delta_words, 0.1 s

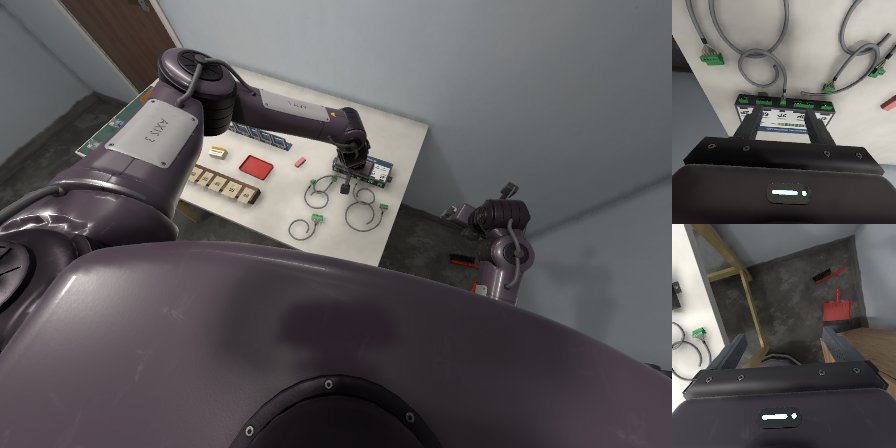R 369 600 249, 19 94 29, 83 0 -55, 110. L 70 648 462, 13 94 32, -92 0 40, 60. Camera 751, 0 92 39, 100 0 0

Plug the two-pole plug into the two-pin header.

R right 0 L left 4 up 10 near 9 tipaway 0
